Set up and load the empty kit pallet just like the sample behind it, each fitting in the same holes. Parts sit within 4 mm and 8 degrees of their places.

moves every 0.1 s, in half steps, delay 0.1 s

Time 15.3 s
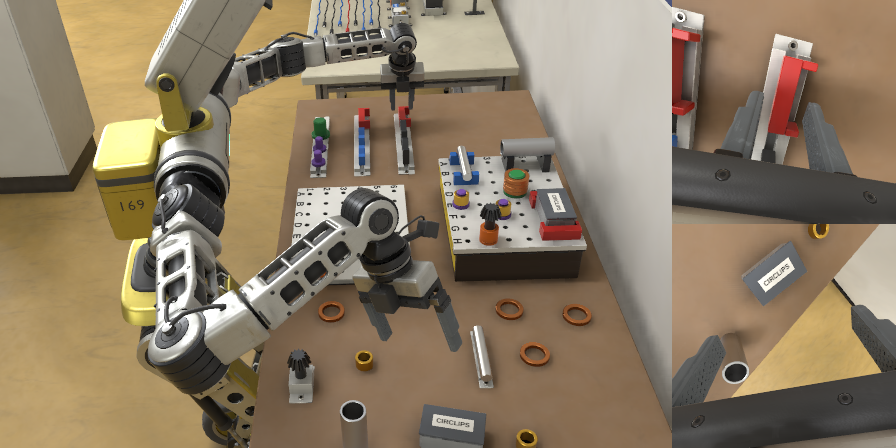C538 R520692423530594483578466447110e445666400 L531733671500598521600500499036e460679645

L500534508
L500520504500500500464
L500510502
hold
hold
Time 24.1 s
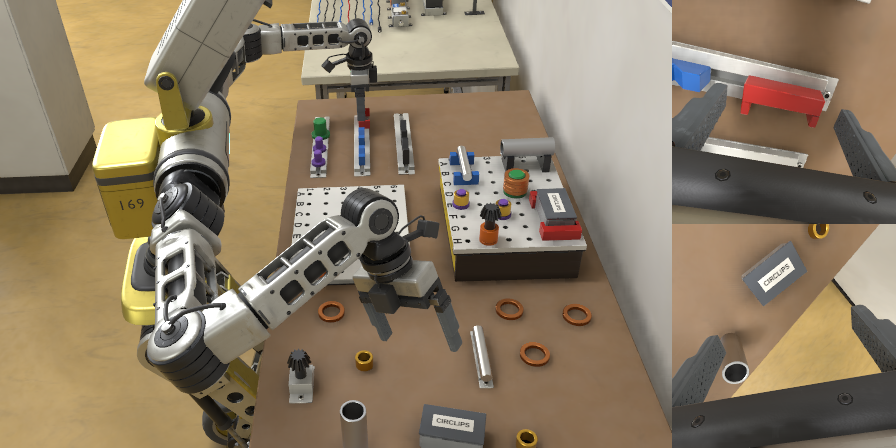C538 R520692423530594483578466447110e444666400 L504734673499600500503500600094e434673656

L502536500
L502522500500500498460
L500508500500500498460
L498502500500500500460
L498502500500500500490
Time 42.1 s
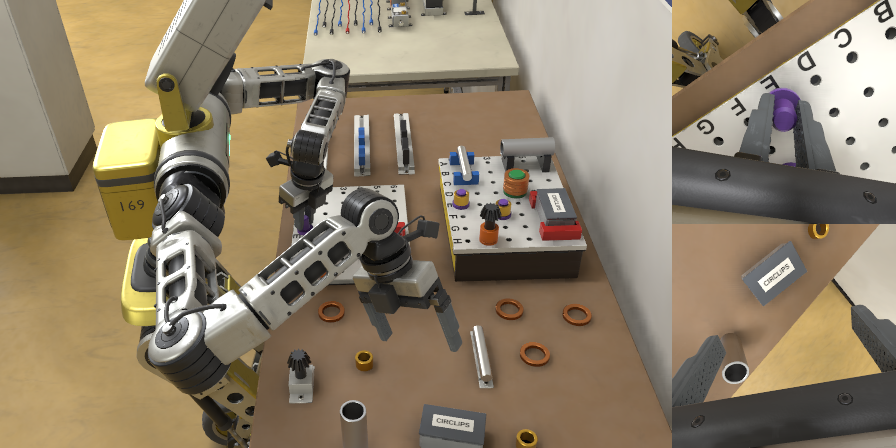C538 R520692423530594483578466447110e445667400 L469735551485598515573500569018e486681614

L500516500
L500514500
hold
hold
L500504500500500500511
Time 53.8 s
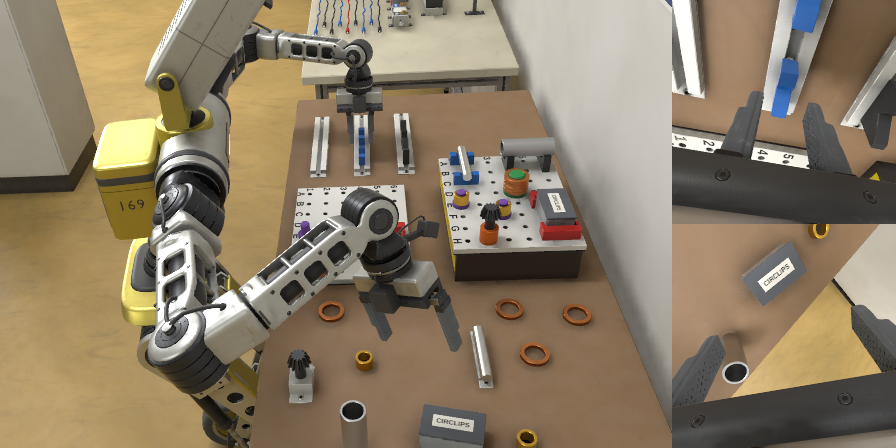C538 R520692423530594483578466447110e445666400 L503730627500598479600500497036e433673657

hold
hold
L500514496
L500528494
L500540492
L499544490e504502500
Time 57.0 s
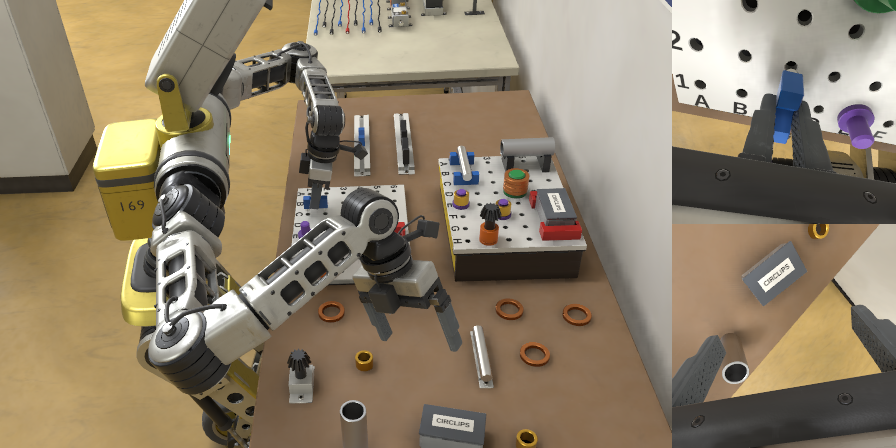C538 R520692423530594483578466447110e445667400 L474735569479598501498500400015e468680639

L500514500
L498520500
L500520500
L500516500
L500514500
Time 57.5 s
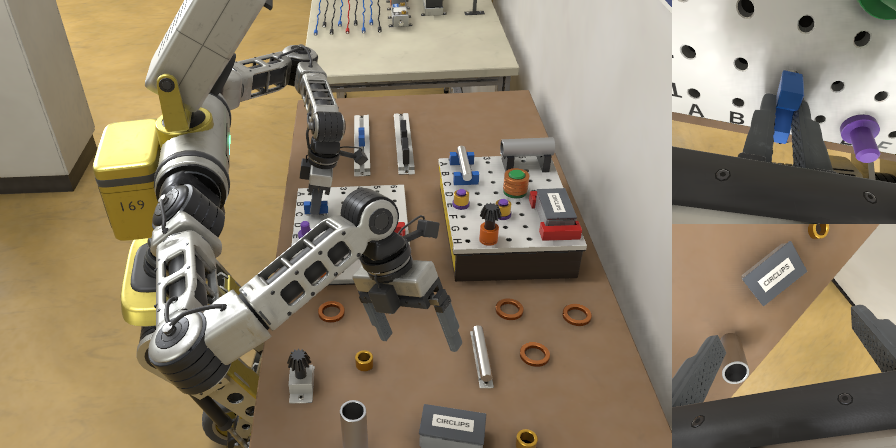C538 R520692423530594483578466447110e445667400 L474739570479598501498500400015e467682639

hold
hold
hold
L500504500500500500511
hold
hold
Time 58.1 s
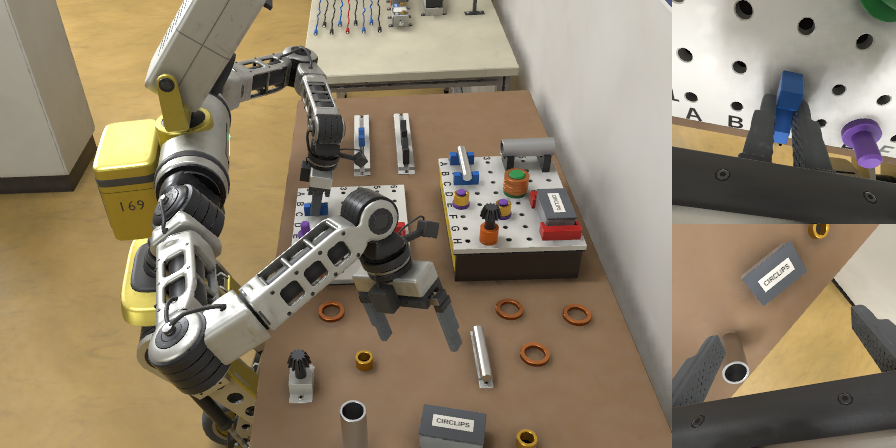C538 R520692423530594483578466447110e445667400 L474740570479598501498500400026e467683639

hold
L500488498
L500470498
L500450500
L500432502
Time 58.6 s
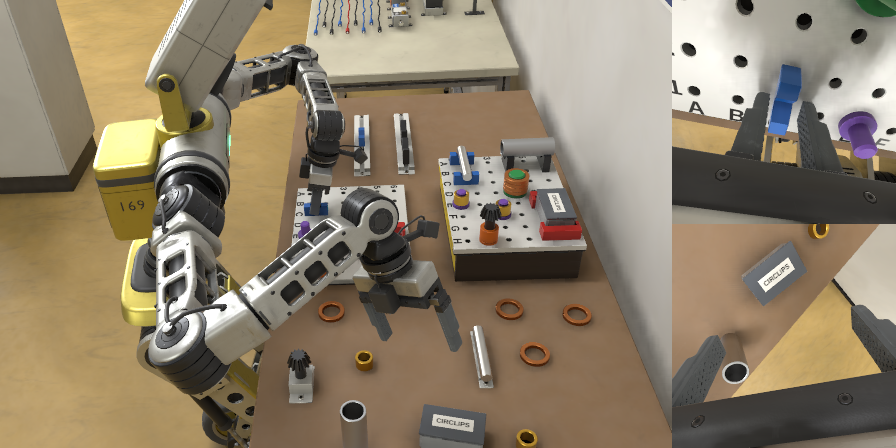C538 R520692423530594483578466447110e445667400 L474736569479598501498500400026e467682639

L505432516500492500500
L514452541500476500500
L526474575500458500510
L538488604500442500500
L545496622500432500500
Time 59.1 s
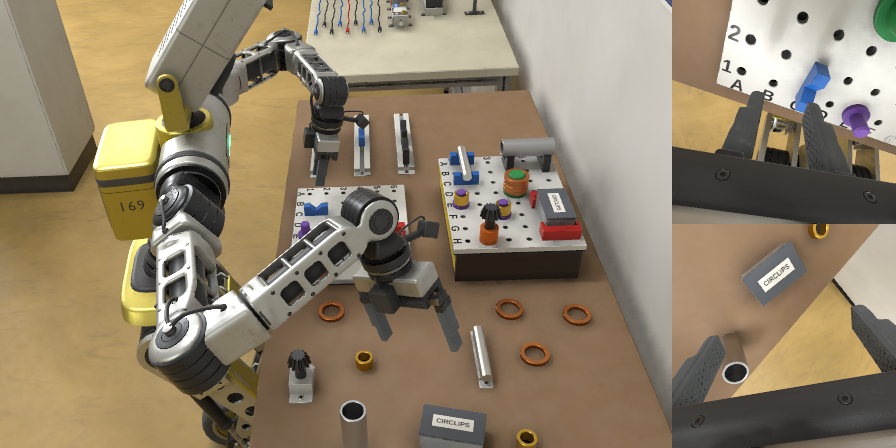C538 R520692423530594483578466447110e445667400 L478723581480598496520500402036e460675646

L547504628500428500500e398484544
L549510630500426500500
L549512630500426500500
L549514630500428500500
L549516630502428500500
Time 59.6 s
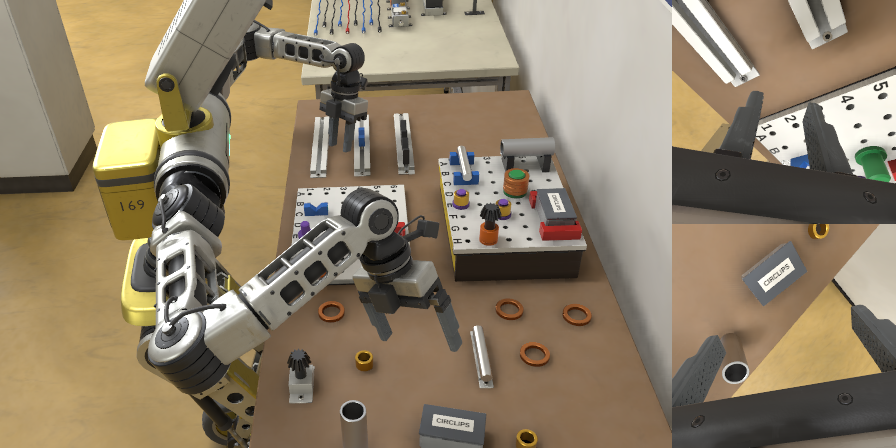C538 R520692423530594483578466447110e445667400 L491725615487598483577499437036e435672656

L549518628502428500500
L547520622502430500500
L539518600502444500500
L530514569502462500500
L518510537502478500500
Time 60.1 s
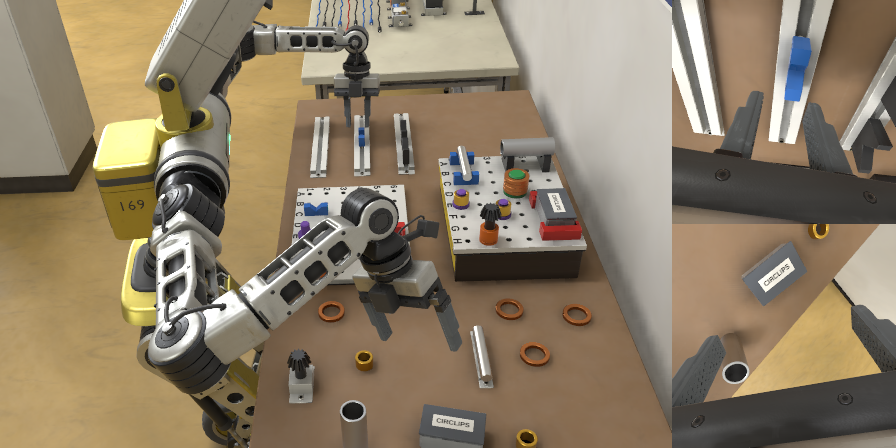C538 R520692423530594483578466447110e445667400 L502729646498598478600500491036e430672657

L507506514
L502502502
hold
hold
L502512496
L502526492
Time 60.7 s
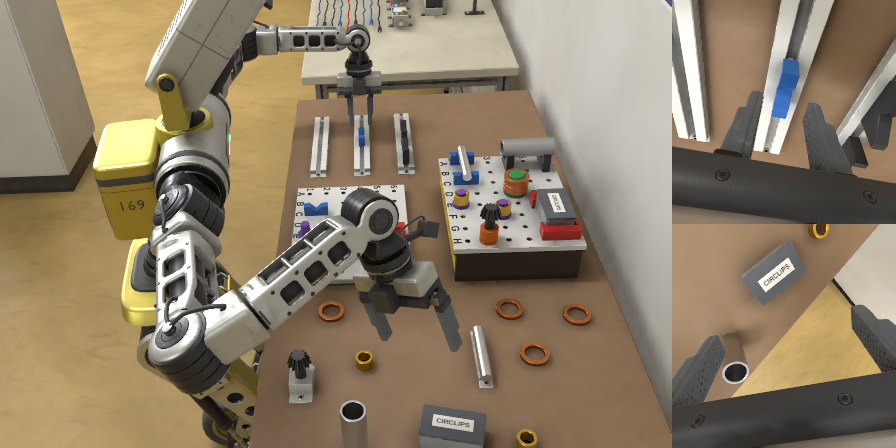C538 R520692423530594483578466447110e445667400 L503730649499598479600500497036e432673657

L499540490
L499544490
L500536492
L500522496500500498464
L500508498
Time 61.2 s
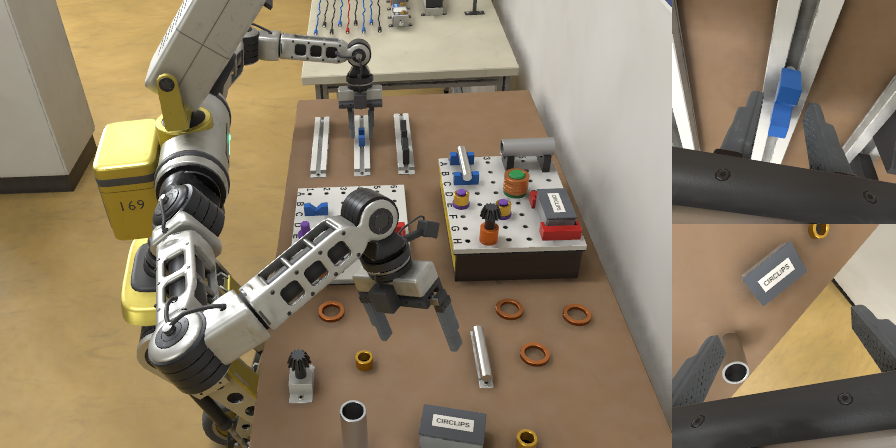C538 R520692423530594483578466447110e445667400 L503739647499598479600500497036e432675657

L498502500
hold
L500498500
L500486500
L498472496500502500500
L489464479500516502500
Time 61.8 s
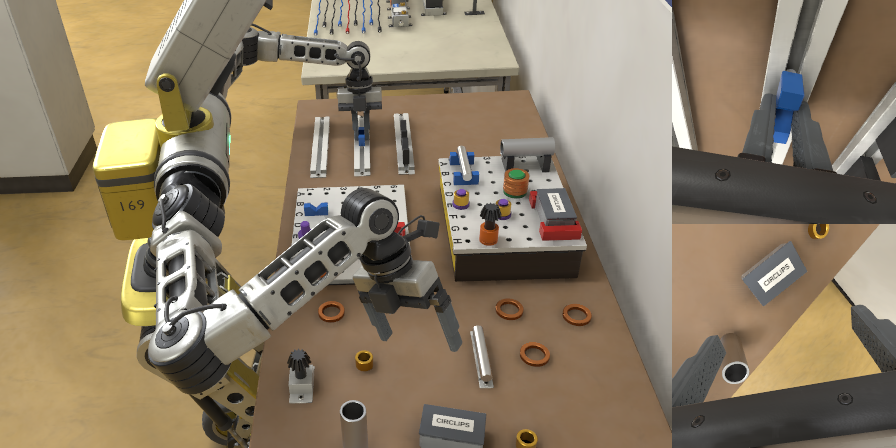C538 R520692423530594483578466447110e445667400 L503740647500598479600499497015e432675657

L477466453500536500500
L462474422500560500500
L449484399500578500500e498490502
L442492387500588502500
L440498383500592502500
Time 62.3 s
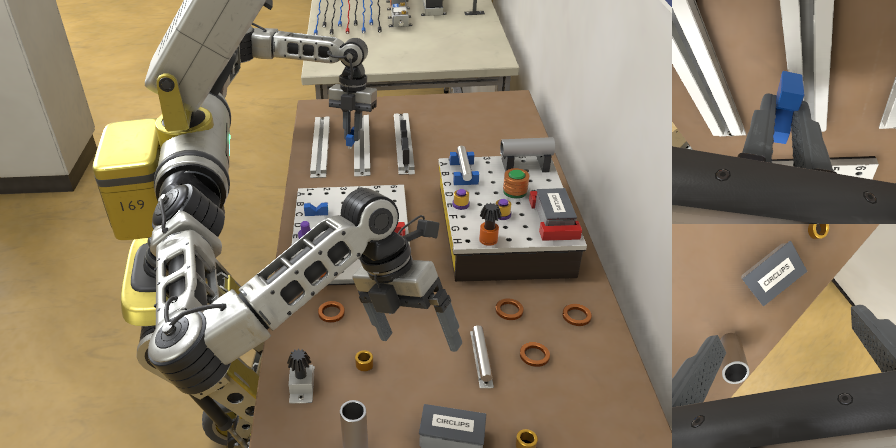C538 R520692423530594483578466447110e445667400 L495732631492598482590499457015e430673657

L440504383498592502500
L442508385498592502500
L446510391498588502500
L453512400500578500500
L464510428500556500500e557510479
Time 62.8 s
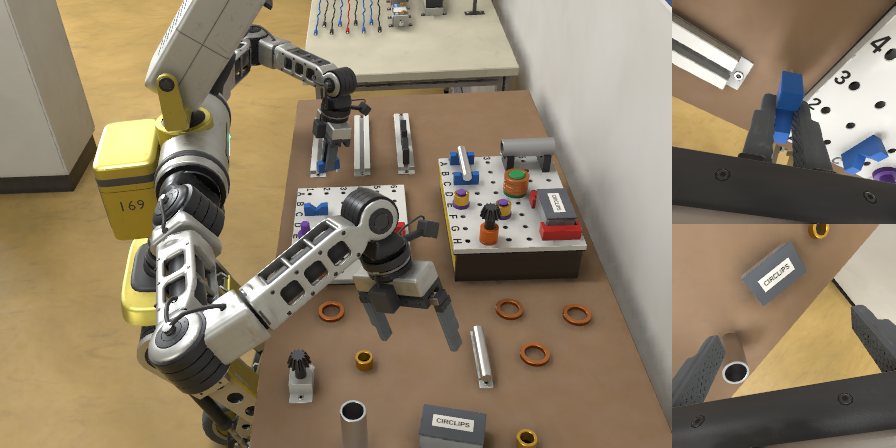C538 R520692423530594483578466447110e445667400 L480733601480598494528500404015e440675655

L478508455498536500500
L491504480498516500500
L496502494
hold
hold
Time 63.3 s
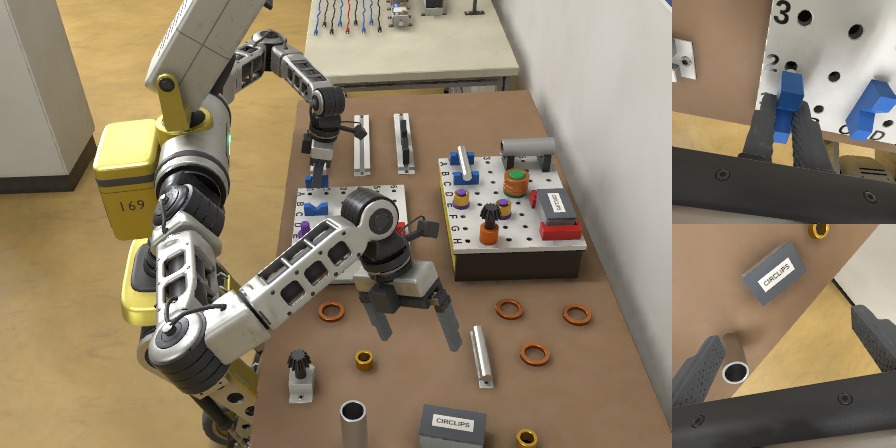C538 R520692423530594483578466447110e445667400 L475735590480598500498500400015e449677651

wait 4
L502500502
hold
L500500500
hold
L500504500500502500500
L500512498
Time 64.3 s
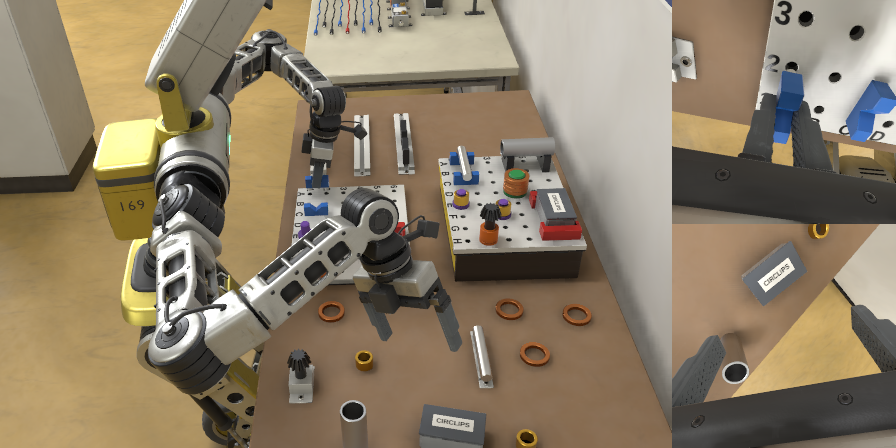C538 R520692423530594483578466447110e445667400 L475735590480598500498500400015e449677651

L498518498
L500520500
L500518500
L500516500
L500510500
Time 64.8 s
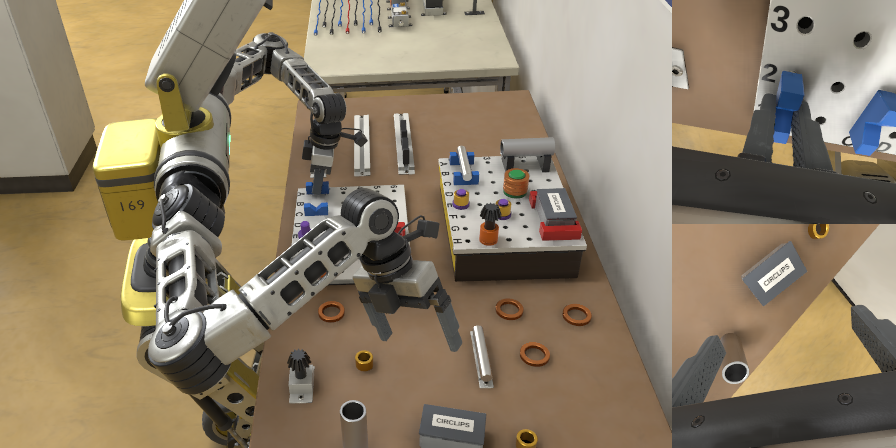C538 R520692423530594483578466447110e445667400 L475739589479598500497500400015e449679651

hold
hold
L500504500500500500511
hold
hold
hold
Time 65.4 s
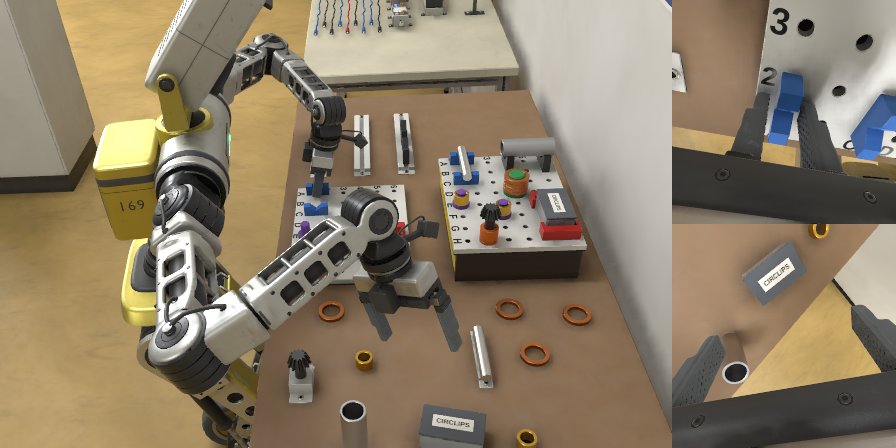C538 R520692423530594483578466447110e445667400 L475740590479598500497500400026e449679651

L500490500
L500474500
L500450500
L500428500
L511424509500492500500
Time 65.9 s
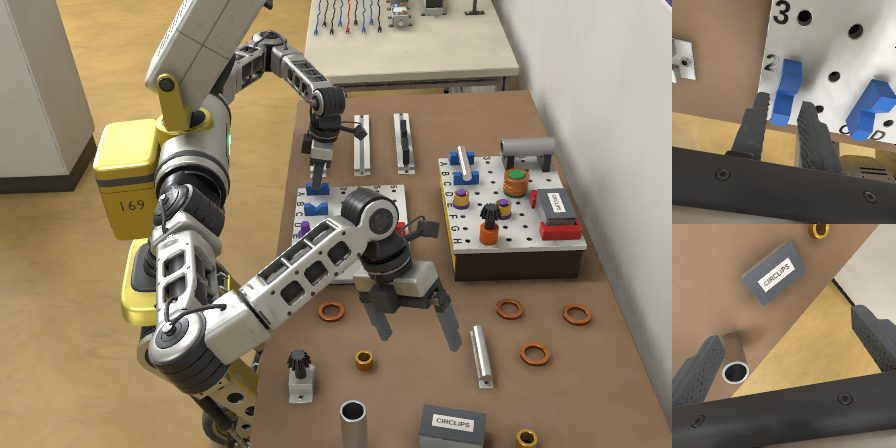C538 R520692423530594483578466447110e445667400 L475733589479598500497500400026e449677651

L527436527500478498500
L549456549502460496510
L574474572502442492500
L589488589504430492500
L593498595504426492500e486492505
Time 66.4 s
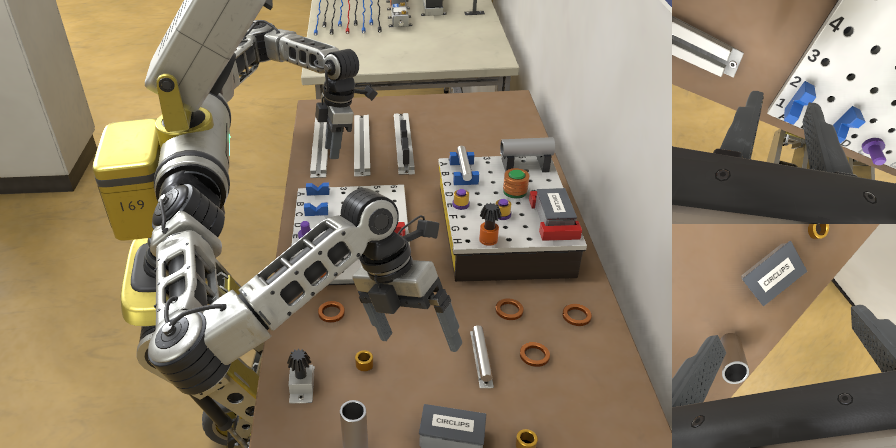C538 R520692423530594483578466447110e445667400 L487720602485599495532500405036e444672654

L595506595506426492500e500494500
L595510597507424490500e514496495
L595516597510424491500
L595518597510426493500
L591520595510428495500
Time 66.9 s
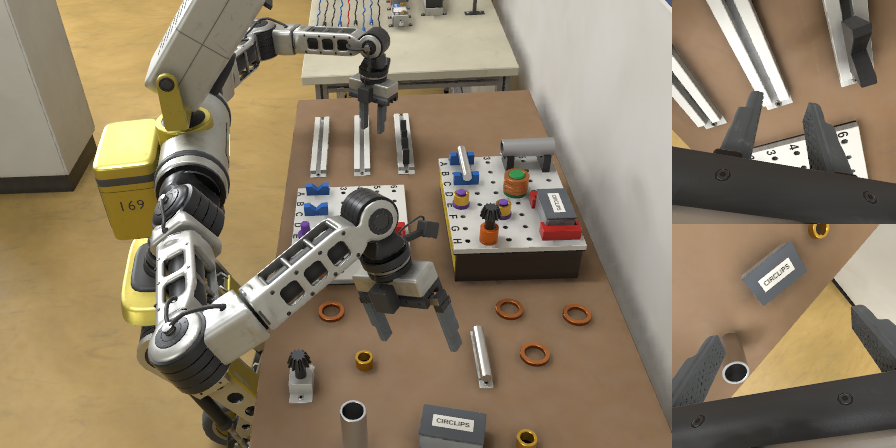C538 R520692423530594483578466447110e445667400 L512722628496600493585500448036e445671653

L585522590512432495500
L570522572510444497500
L549518549508462498500
L527512527506478498500
L511506509
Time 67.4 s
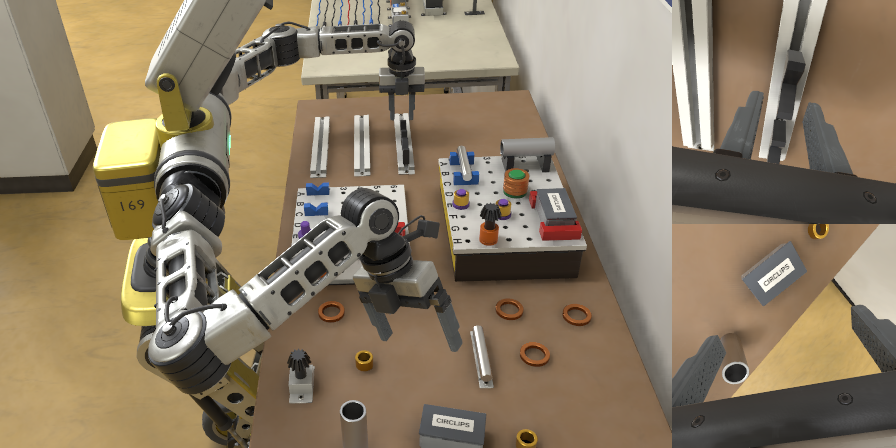C538 R520692423530594483578466447110e445666400 L530726647500600499600500495036e457673647

hold
hold
hold
L500518500
L500538500
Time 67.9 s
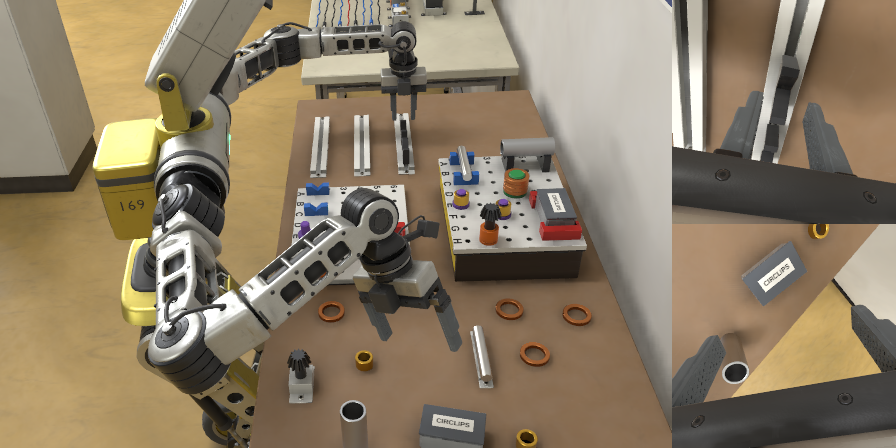C538 R520692423530594483578466447110e445666400 L531727647500600500600500497036e458673647

L502556500
L502560500
L500548500
L498528500500500500464
L500512498
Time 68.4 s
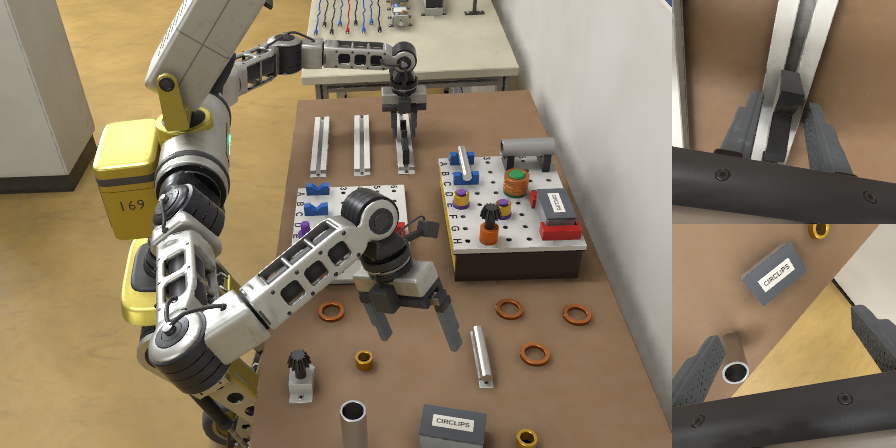C538 R520692423530594483578466447110e445666400 L531740647500600500600500497031e459677646

hold
hold
L500500500
L500486500
L500464498
L497438484
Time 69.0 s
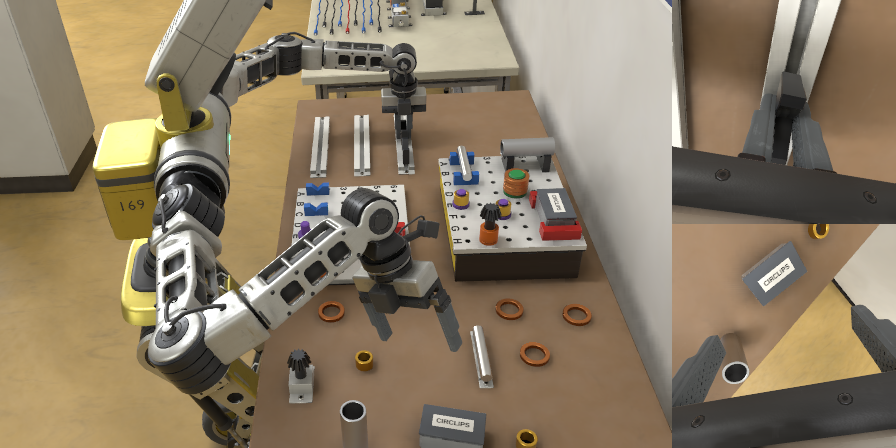C538 R520692423530594483578466447110e445667400 L531740647500600500600500497015e459678646

L494426466
L488436429
L482456395
L479480373e508490496
L479500365
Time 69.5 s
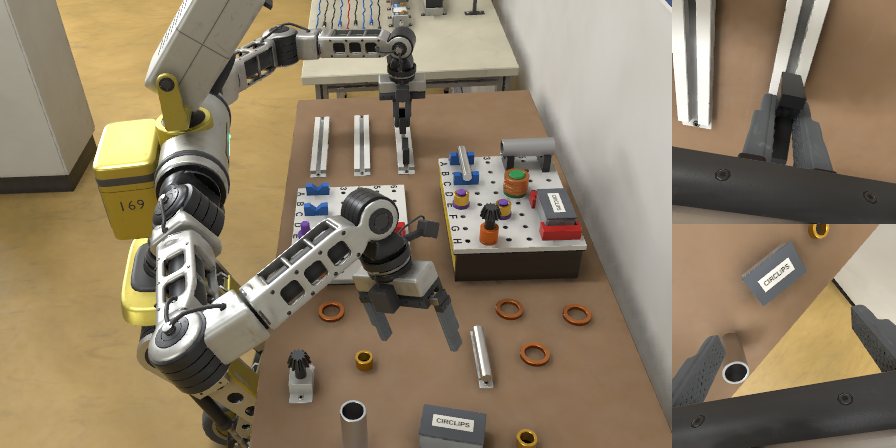C538 R520692423530594483578466447110e445666400 L528724633500600501600500497015e458673647

L477518361
L477528363
L477536369
L480540381
L485538413
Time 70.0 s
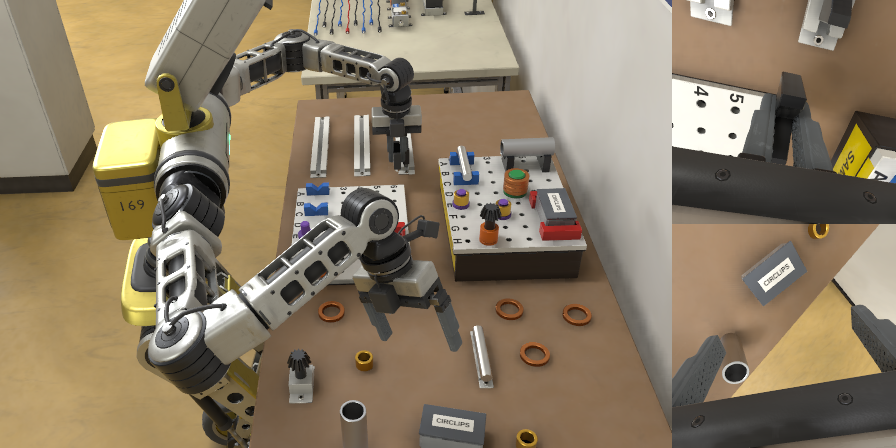C538 R520692423530594483578466447110e445666400 L523729597500600501600500497015e466675641

L491530448
L495518478
hold
hold
L502498500
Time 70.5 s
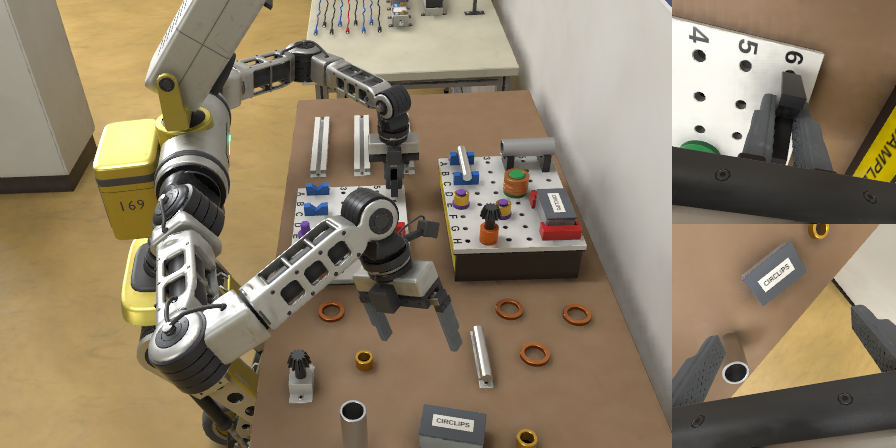C538 R520692423530594483578466447110e445666400 L520735584500600500600500497015e471679636

L502500500
L500506502
L500514502
L500520502
L500520500
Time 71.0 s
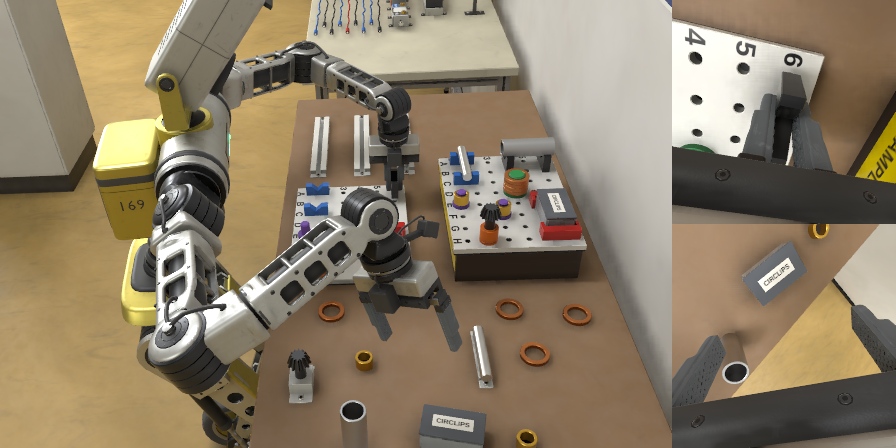C538 R520692423530594483578466447110e445666400 L520737584500600500600500497015e471679636

L500516500
L500512500
hold
L500504500
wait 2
L500504500500500500511
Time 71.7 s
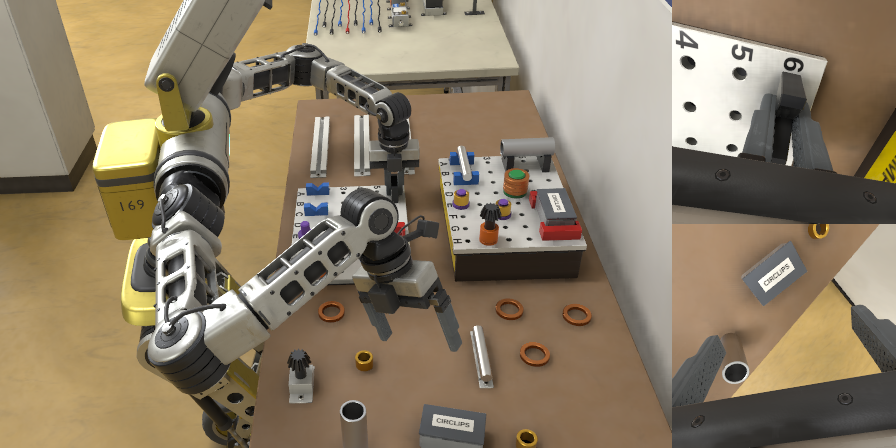C538 R520692423530594483578466447110e445666400 L520740584500600500600500497015e471681636

hold
hold
hold
L500490500
L500472500
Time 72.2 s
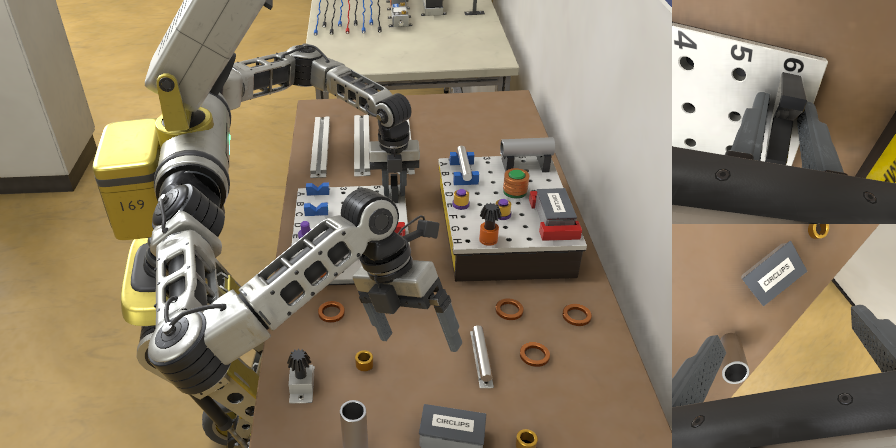C538 R520692423530594483578466447110e445667400 L520741584500600500600500497026e471681636

L500448502
L500428502
L505428518
L512446543
L520470579500500500510
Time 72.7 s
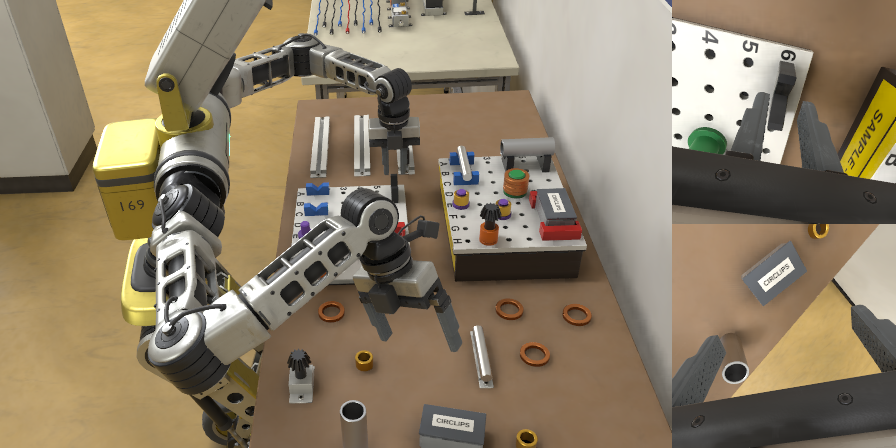C538 R520692423530594483578466447110e445666400 L521725587500600500600500497026e471675637

L526490613
L531504629e464492530
L531516629e473496521
L528518607e483500513
L518518575
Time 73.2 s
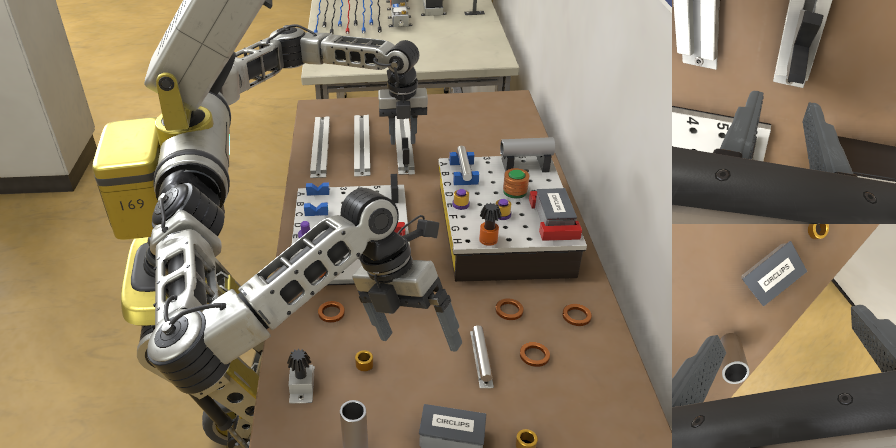C538 R520692423530594483578466447110e444666400 L528725617500600500600500497036e462673644

L510512542
hold
hold
hold
L500500500
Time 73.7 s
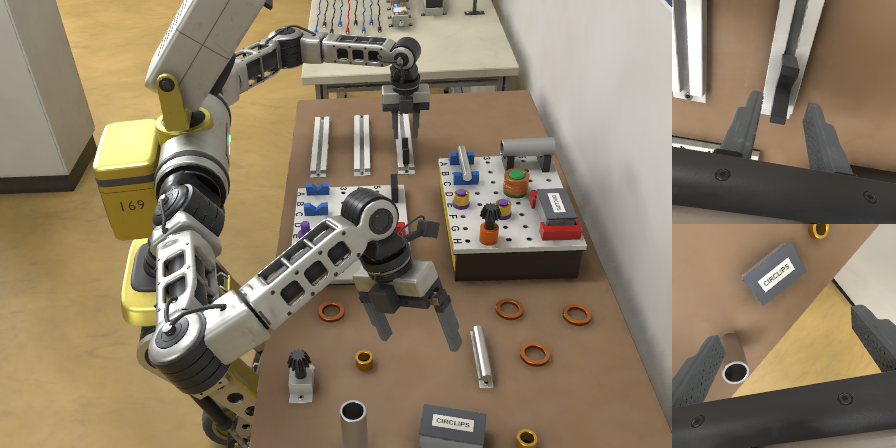C538 R520692423530594483578466447110e445667400 L530727625500600500600500497036e461673645

L500504500
L500518500
L500536500
L500552500
L500560500
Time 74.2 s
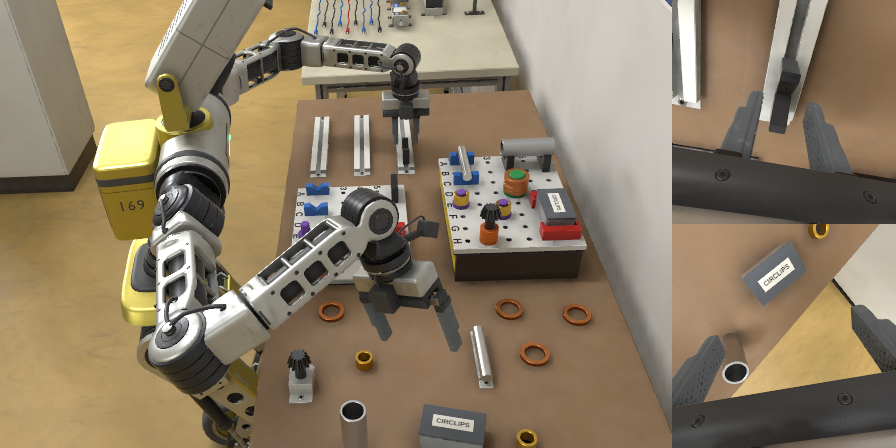C538 R520692423530594483578466447110e445667400 L530732625500600500600500497036e461675645

L500548500
L500528500500500500464
L500512500
hold
hold
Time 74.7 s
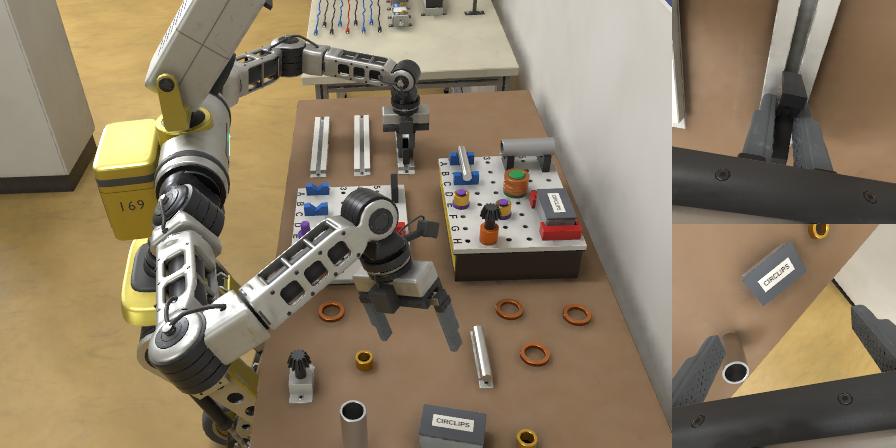C538 R520692423530594483578466447110e445667400 L530741625500600500600500497015e461678644

L500498500
L500486500
L498472496
L487464481
L470464460
L450472433
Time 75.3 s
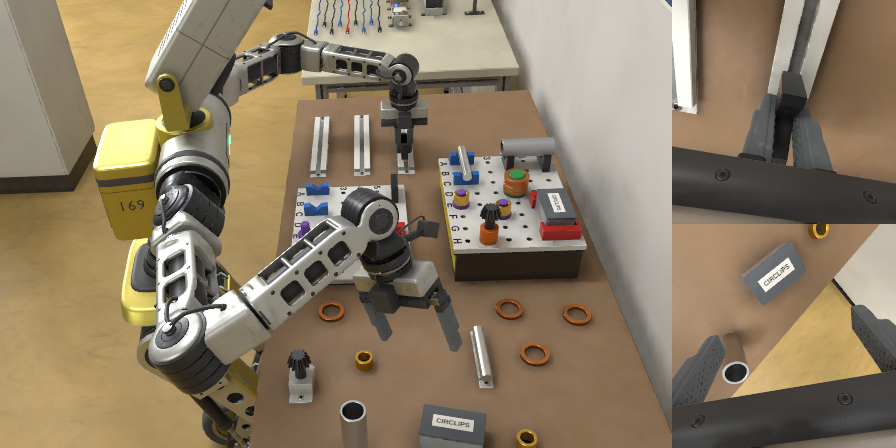C538 R520692423530594483578466447110e445667400 L528735622500600500600500497015e460677645

L435484409
L425496400
L422504398
L425510400498498502500e510504493
L431512408e517502489
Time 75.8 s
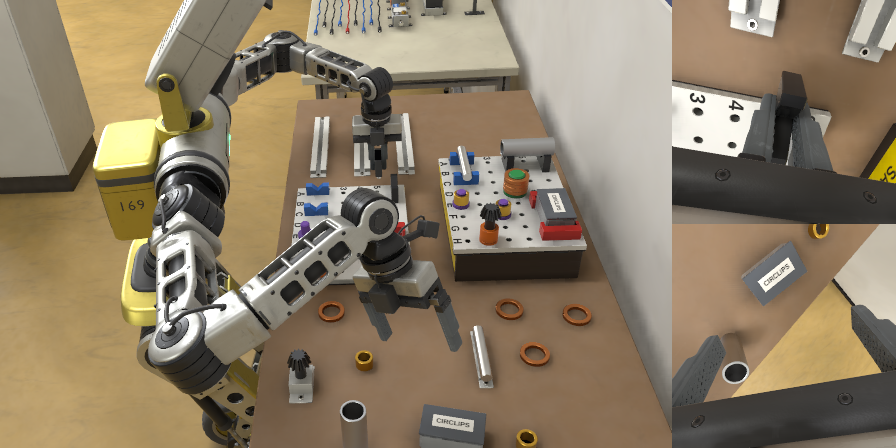C538 R520692423530594483578466447110e445667400 L510733597501600501600499497015e457677647

L450512431e517506489
L470512456
L485508479
hold
hold
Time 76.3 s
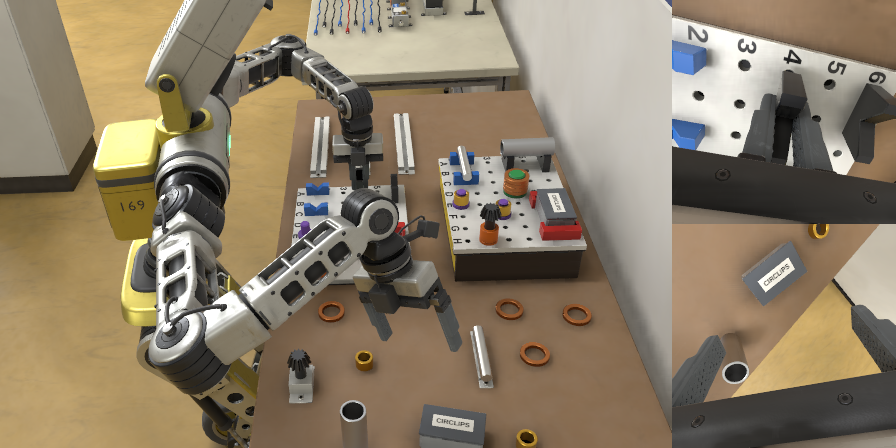C538 R520692423530594483578466447110e445667400 L500735584500600500600500498015e461678645

hold
L500508500
L500516500
L500520500
L500518500
L500516500
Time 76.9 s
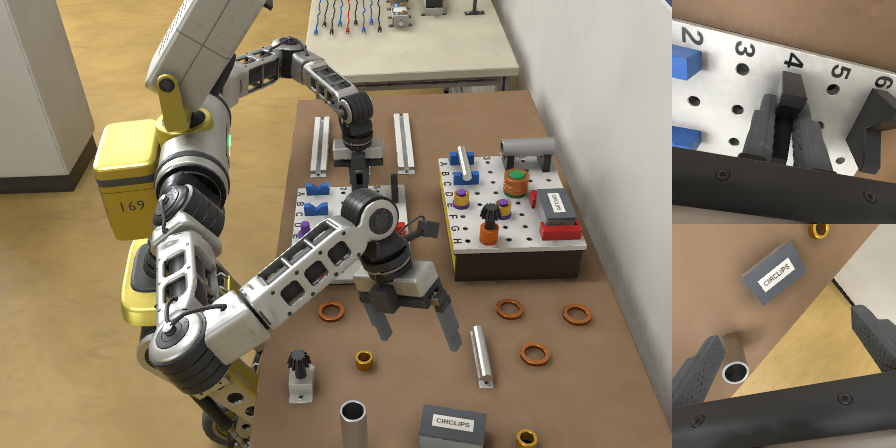C538 R520692423530594483578466447110e445667400 L500739584500600500600500498015e461679644

L500514500
hold
L500504500
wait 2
L500504500500500500511
hold
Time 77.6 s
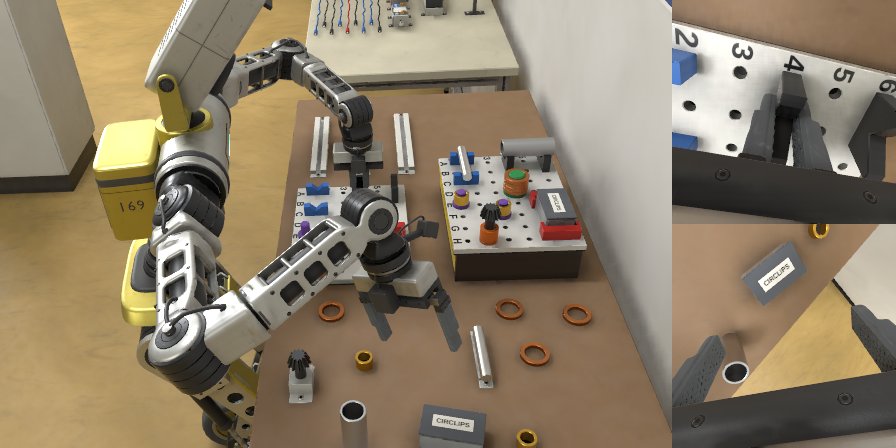C538 R520692423530594483578466447110e445667400 L500740584500600500600500498015e461680644

hold
hold
L500492500
L500478500
L500448500
L500412500
